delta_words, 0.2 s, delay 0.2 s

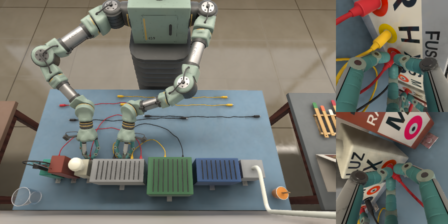R -379 951 214, -1 61 -79, 0 79 61, 8, tips 0 -7 144, 13 4 147, -14 6 147. L -211 951 214, -18 57 -80, 23 -77 -60, 11, tips 0 11 145, 13 -5 146, -14 -5 146. Base. Camera 1007, 1 90 44, 100 -1 0

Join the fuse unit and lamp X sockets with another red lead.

R away 1 open 15t500489502i504504499m496504499 L away 1 tipaway 0 open 16t500509502i507492501m496495501 B500500500
